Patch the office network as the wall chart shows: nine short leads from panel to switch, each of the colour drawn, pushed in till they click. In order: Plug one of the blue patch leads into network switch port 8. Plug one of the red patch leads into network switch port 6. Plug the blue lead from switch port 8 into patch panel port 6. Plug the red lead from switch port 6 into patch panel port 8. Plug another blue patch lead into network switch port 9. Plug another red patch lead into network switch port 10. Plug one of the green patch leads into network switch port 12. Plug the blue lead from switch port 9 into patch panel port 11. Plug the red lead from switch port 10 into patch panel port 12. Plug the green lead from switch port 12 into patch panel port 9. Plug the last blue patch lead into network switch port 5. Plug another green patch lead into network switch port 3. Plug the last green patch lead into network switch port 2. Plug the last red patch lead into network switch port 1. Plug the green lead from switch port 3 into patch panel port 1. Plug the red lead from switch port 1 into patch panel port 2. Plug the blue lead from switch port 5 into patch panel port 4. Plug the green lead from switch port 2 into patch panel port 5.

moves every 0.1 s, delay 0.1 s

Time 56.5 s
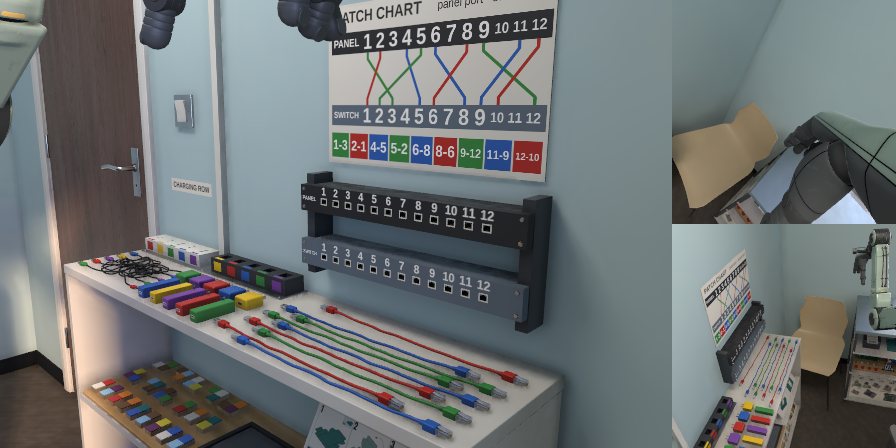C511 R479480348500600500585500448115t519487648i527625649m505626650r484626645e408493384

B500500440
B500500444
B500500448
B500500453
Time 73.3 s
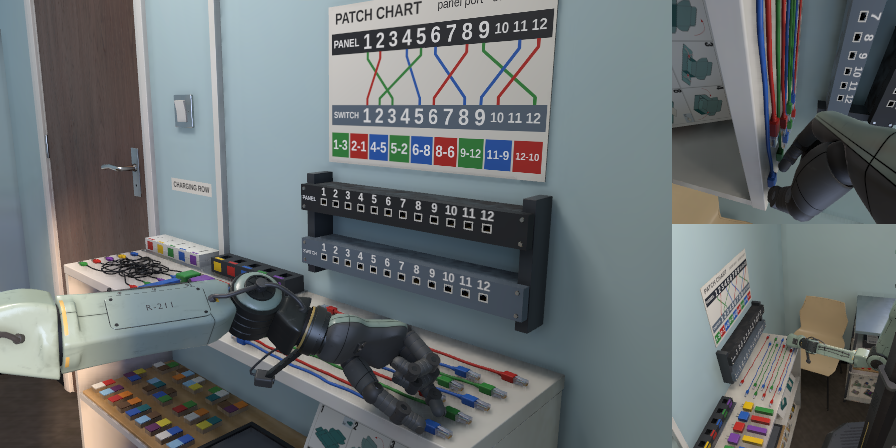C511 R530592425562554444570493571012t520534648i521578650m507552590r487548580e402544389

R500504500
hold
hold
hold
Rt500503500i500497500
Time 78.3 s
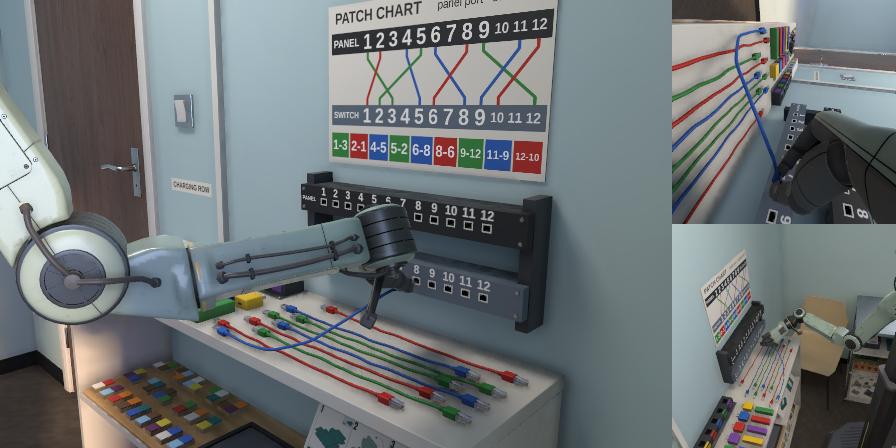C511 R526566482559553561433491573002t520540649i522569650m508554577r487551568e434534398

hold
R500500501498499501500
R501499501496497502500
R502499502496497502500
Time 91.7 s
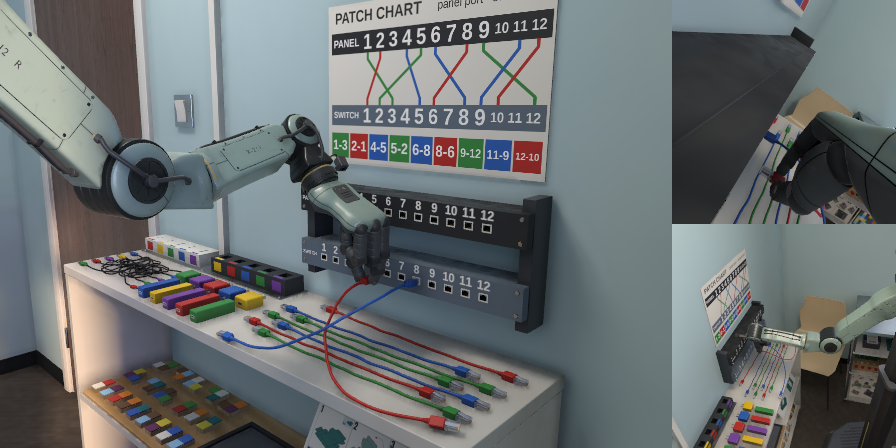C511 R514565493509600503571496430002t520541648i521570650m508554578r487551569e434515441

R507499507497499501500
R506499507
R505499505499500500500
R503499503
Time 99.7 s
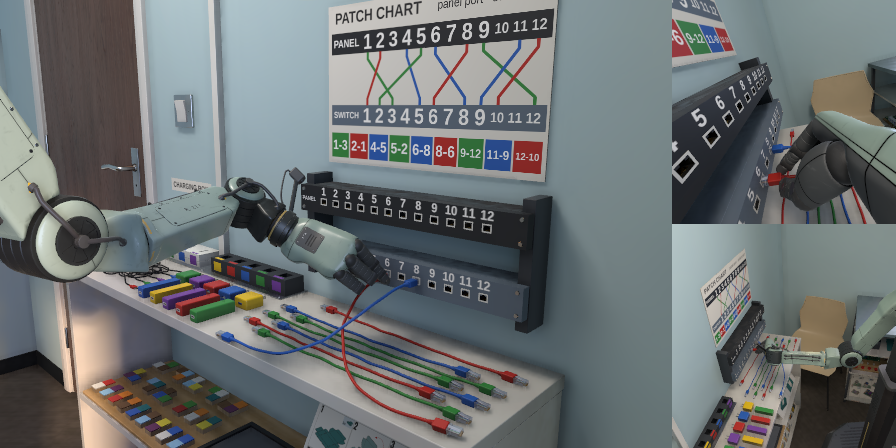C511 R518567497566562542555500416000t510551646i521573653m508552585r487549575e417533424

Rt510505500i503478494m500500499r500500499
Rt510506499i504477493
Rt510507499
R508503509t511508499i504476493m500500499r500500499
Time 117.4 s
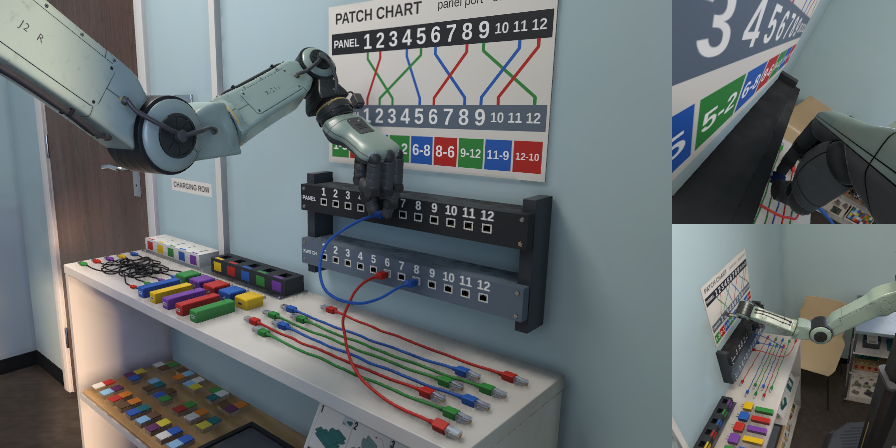C511 R520537498509599507567499426000t519542648i521570650m508554576r486552567e441504448

R499500499501500498500t501503499i500497499
R496501497506503491500t500499500i500501500
R493503495512507483500
R490504493517510478500t500499500i500501500
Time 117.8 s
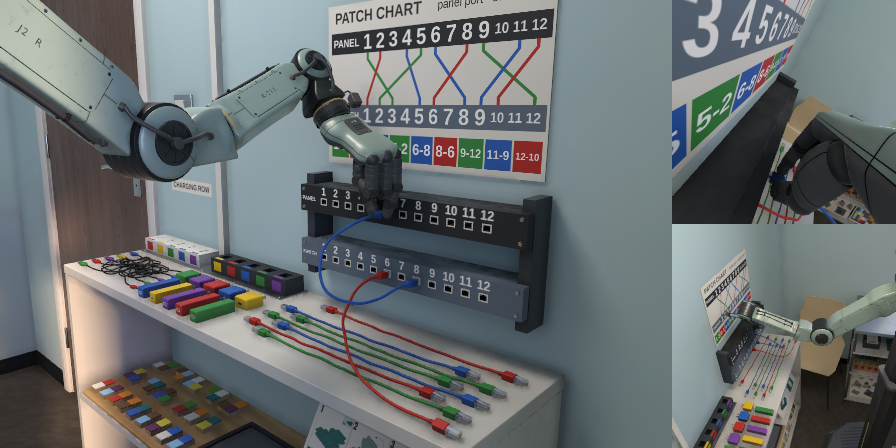C511 R519537498518597513565498424003t519541648i521572650m508554576r486552567e436512444

R489505491519511475500i500501500
R490506492518510475500t500497500i500503500
R492507494516509478500t500495500i500504500
R495505497511505486500
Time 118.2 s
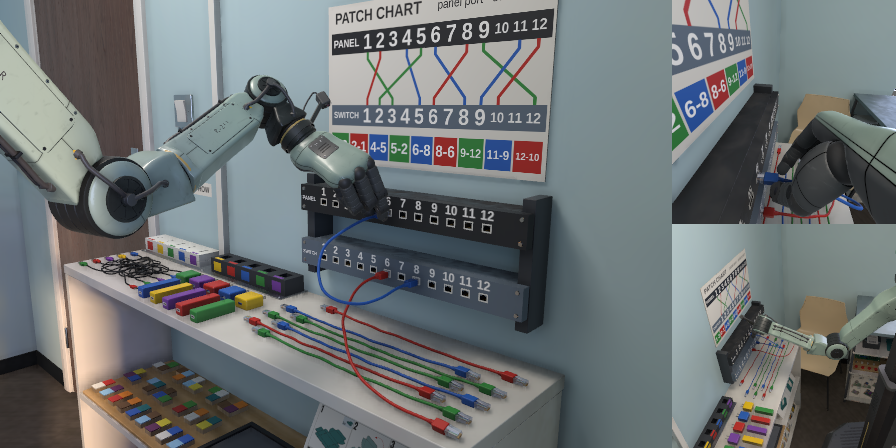C511 R517538496550581530553498415005t519539648i521573650m508554576r486552567e425524435

R498502499504502495500t500498500i499503500m500499506r500498505
Rm500499505r501497508
Rm500499509r501497508
Ri500498500m499500510r501498508
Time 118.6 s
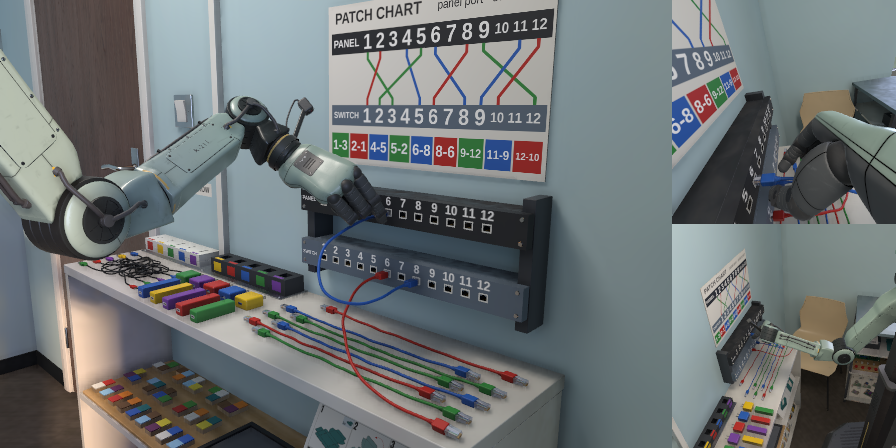C511 R516539495561572534549500413010t519536648i521577650m508553581r486549573e421528431

Rt501504501i501494500
Rr500500503
Rt500504500i500494500m500500501
Rt500506500i500494500
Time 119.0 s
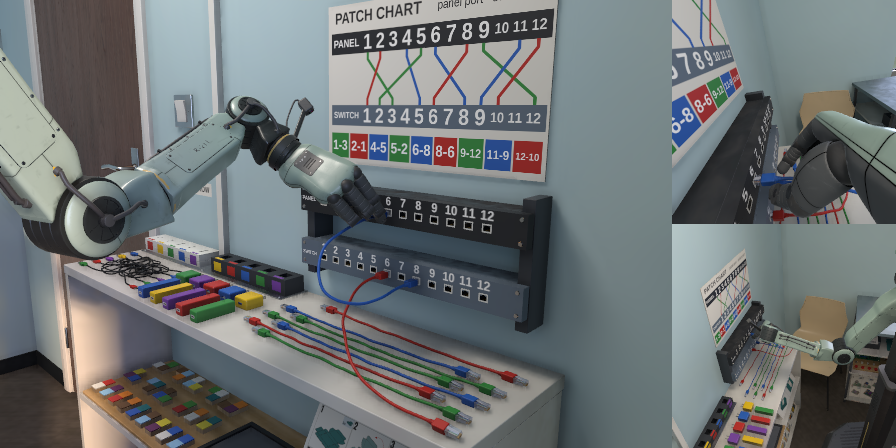C511 R516539495561572534549500413004t520539649i521572650m507552590r487548580e421528431

Ri501494500
Rt500505500i501494500
Rt500506498i501494498
Rt502520493i503480492m500500497r500500498
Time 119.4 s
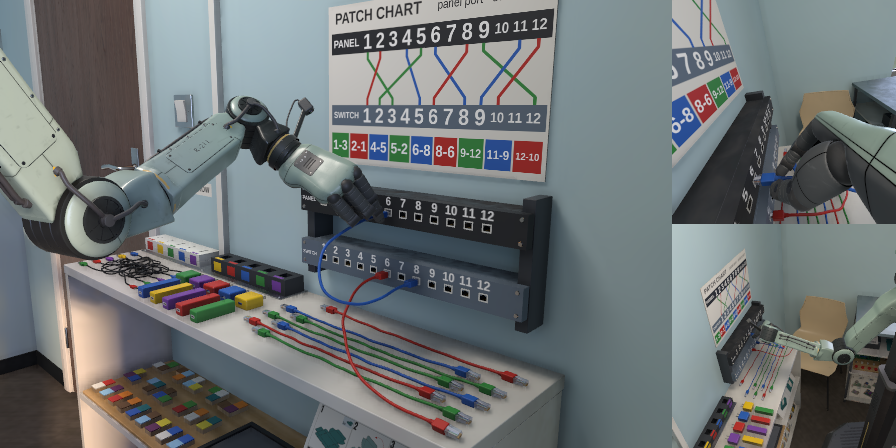C511 R516539495561572534549500413000t519542649i522568651m508552590r487548580e421528431

Rt504532487i506468485m500499496r500500496
Rt506537483i507464481
Rt506537483i507463481m500500496r500500496
Rt507538481i508462479m500500496r500500497
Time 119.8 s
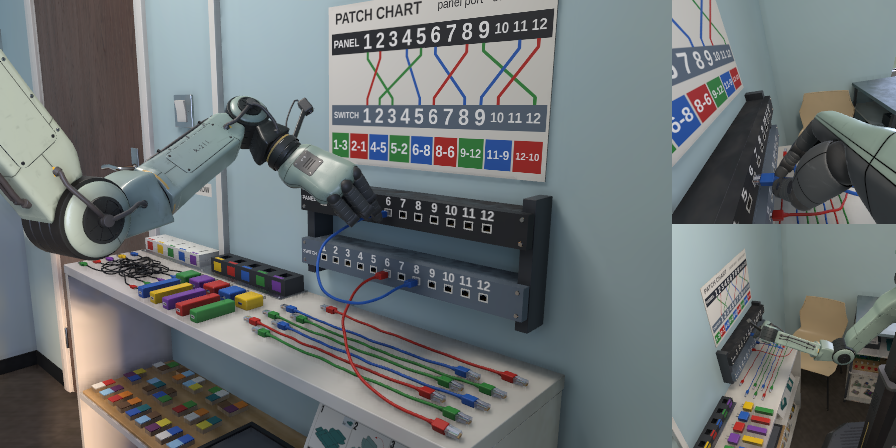C511 R516539495561572534549500413000t518546648i522564650m508551586r487548576e421528431

R502500501r500500497
R504500503t507539481m501500496r500501497
R506500506r500501497
R507500508m500500496r500501497
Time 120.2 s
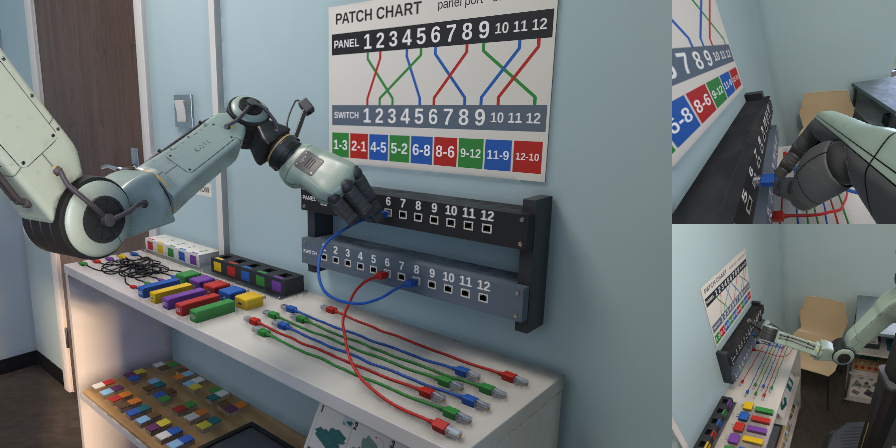C511 R517539495561572534549500413000t516547648i522564650m508552581r487549572e422527432

R509501510
R510502511i508461478m500501497r500501497
R511502513
R513502514
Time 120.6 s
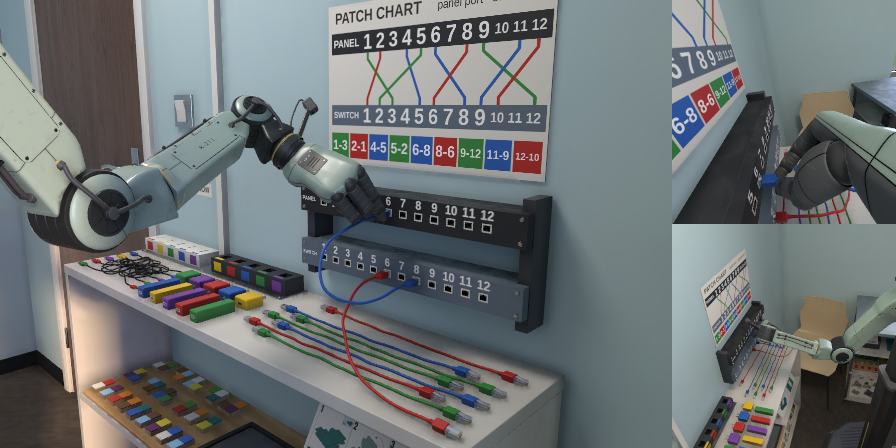C511 R518539496561572533548499412000t514548647i522565650m508552577r487550568e423525434

R513503514m500501499r499501499
R513503514
hold
hold
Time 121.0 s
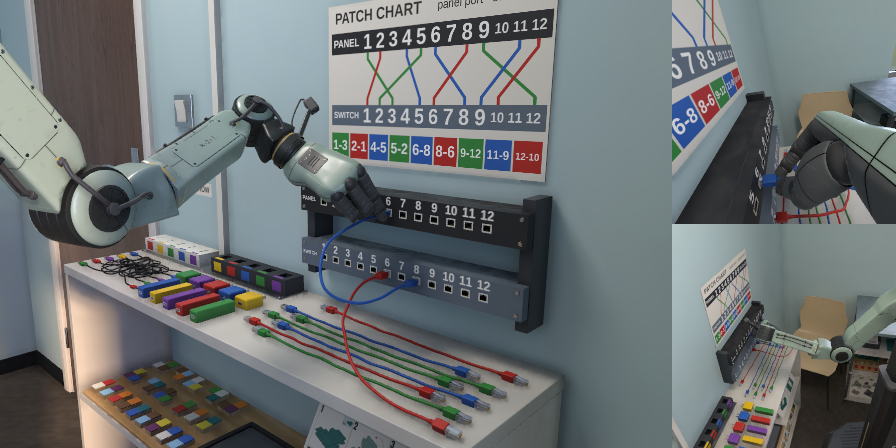C511 R518539497561573532547499412000t514549647i522565651m508554576r486551567e423525434

R506501507501499499500t510533484i508463480r500500501
R501500501500500500500t508517493i504480490m500501504r501499505
R499500500500499500500t506495500i500503498m500499510r500500508
R497497499t505486501i498513499m500500509r501498510
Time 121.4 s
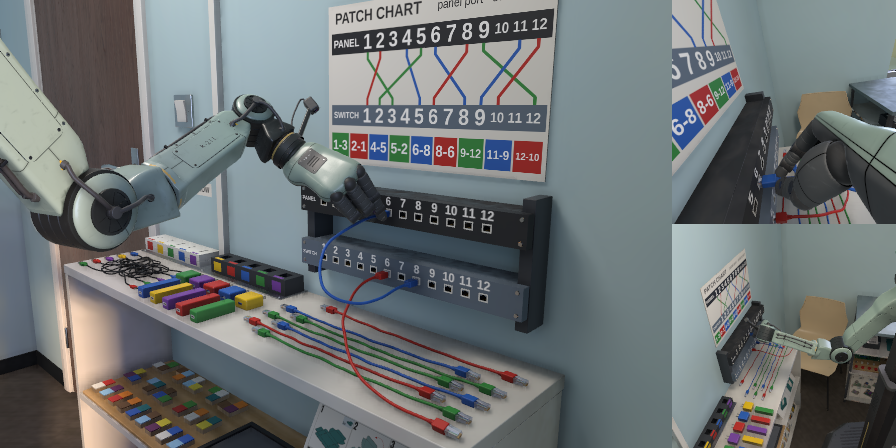C511 R517539496561573532547499412000t515547647i523566650m508554580r486550572e422526433

R493491497501498499500t505485502i497514500m499500507r500498508
R490486494500498499500t504486501i498512501
R490484485496496500500t501496501i500504501m500500502
R492483476491493501500m500499502
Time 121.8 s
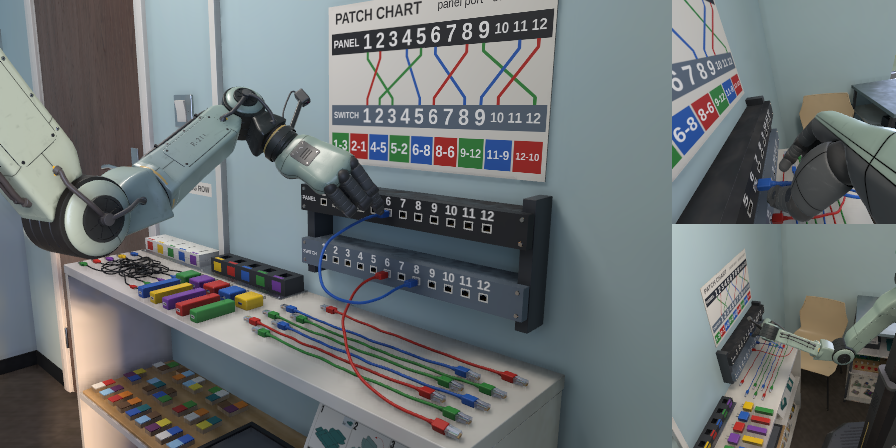C511 R514534494561572534550499413016t520532649i520579650m508554587r486549579e421528432

R497488463485488501500t499503500i500499500
R502494452480484501500
R508502447476482502500m500500501
R511508448474482502500
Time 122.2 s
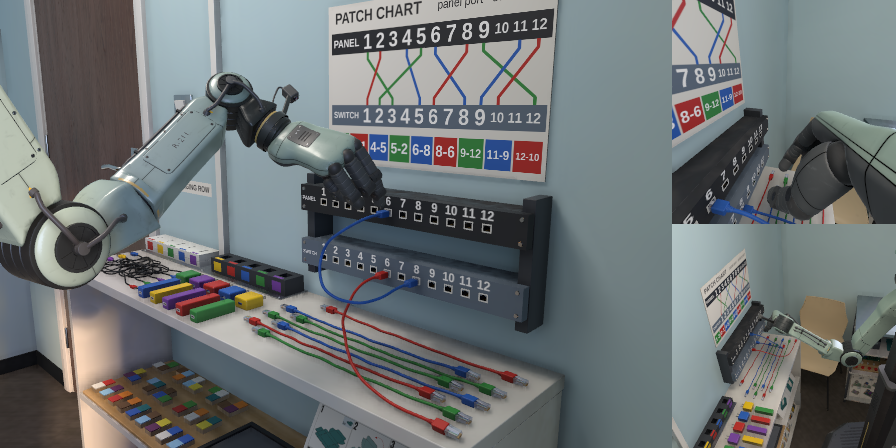C511 R514531474551582524569477431013t520534649i521579650m508553589r486548580e417535418

R514515450473481502500
R515521452471480502500
R516527455469479503500
R516534460468478503500
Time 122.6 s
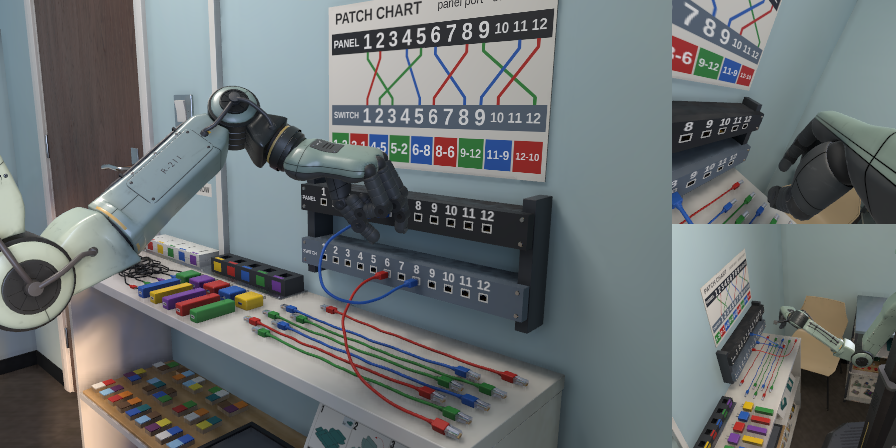C511 R520540451543590500586459470013t520534649i521579650m508553589r486548580e412541403

R516541465468477503500
R516549470467476503500
R514554475466476503500
R510558480466476503500
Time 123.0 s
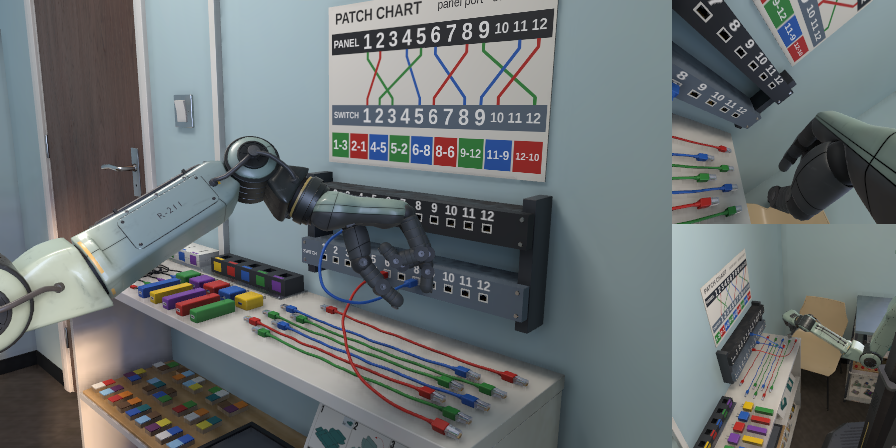C511 R527560436544585471590462523012t520534649i521579650m508553589r486549580e407543394

R507558483467476503500
R505553485470478503500
R502544488475481502500
R500530492483486502500
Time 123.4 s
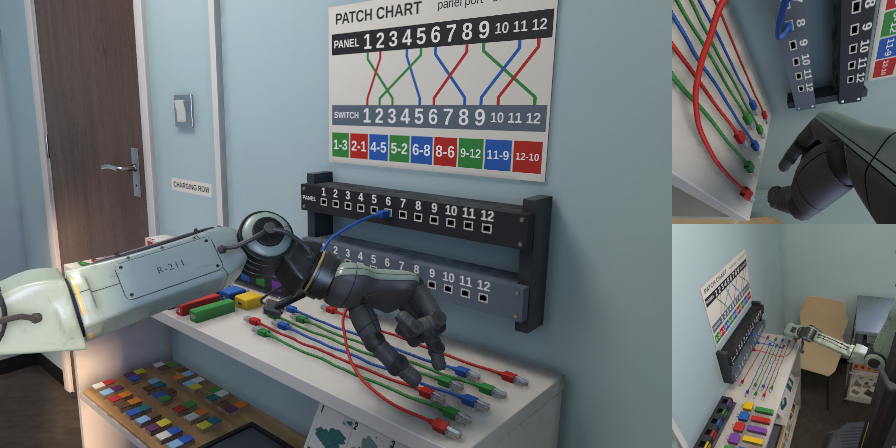C511 R529581429553569451576486563012t520534649i521579650m508553589r486549580e404544390

R500517495491491501500
R500507498496496500500
hold
hold
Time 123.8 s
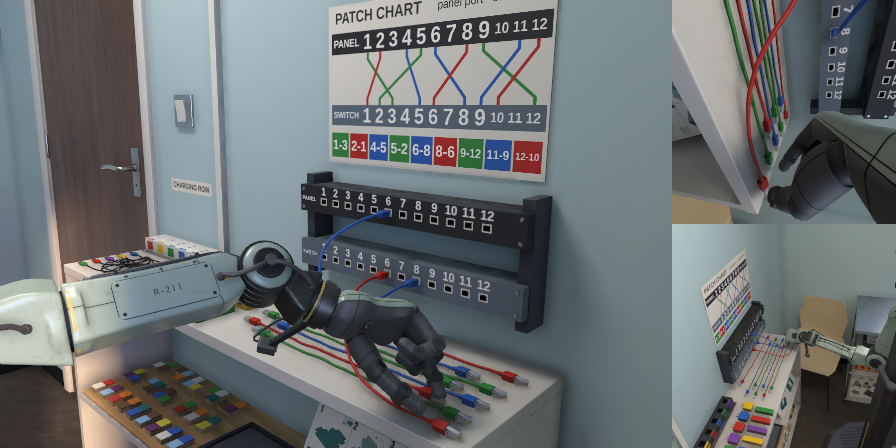C511 R530586427557565449571493570012t520534649i521579650m508553589r486549580e403544389

hold
R503505497501501501500
R506510494
R507513493
R507514494
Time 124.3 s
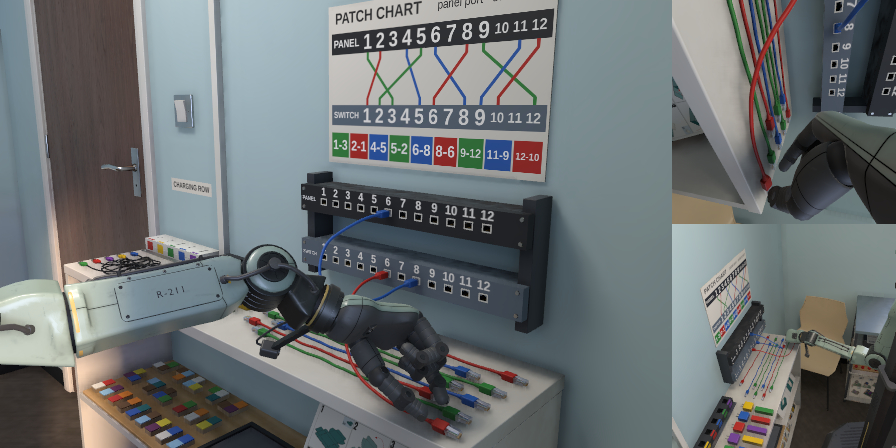C511 R531589426556566449572493569012t520534649i521579650m508553589r486549580e405544390

R504511496
R501507499
hold
hold
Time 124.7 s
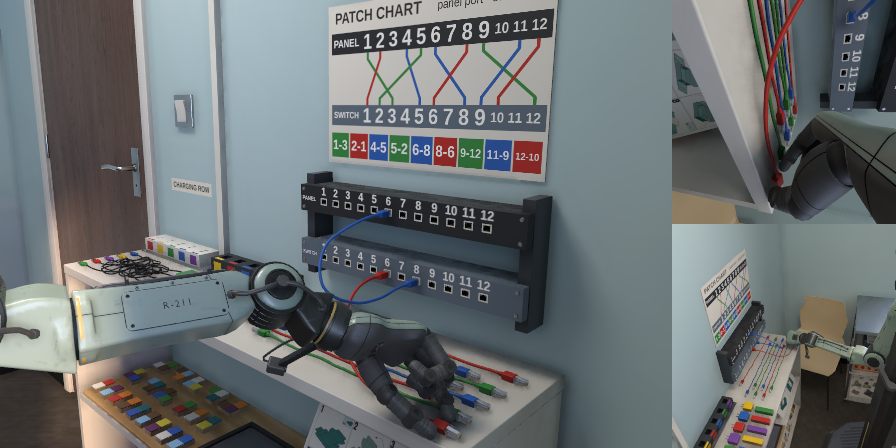C511 R533593424556566449572493569012t518535649i521579650m508553589r486549580e406544390

hold
Rt502503500i500497500
Rt501505500i500495500
Rt502505500
Rt502505500i501495500
